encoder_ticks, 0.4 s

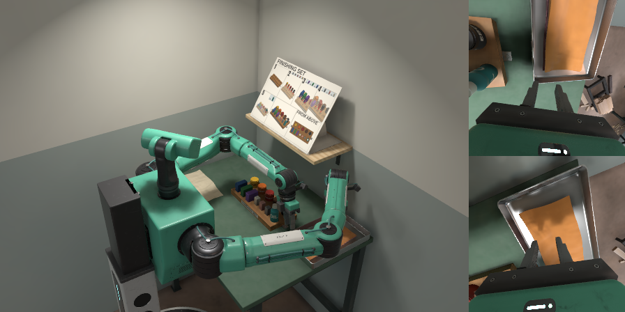R joints 89 22 -88 67 -93 91 -127, 731 -137 87, 0 -2 -100, -15 -99 2, 37. L joints 95 13 -95 96 96 -73 75, 534 -88 103, 0 -22 -97, -12 -97 22, 35. Torso joints 542. Base. Camera -355 -1157 1321, 42 73 -54, 86 -51 -1
3059,2294,1042,2806,992,3087,607,37,3126,2200,972,3145,3138,1214,2907,35,542,0,0,2048

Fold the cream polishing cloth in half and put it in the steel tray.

3060,2388,1058,2953,1007,3093,765,40,3166,2175,957,3164,3158,1124,2853,41,542,0,0,2048
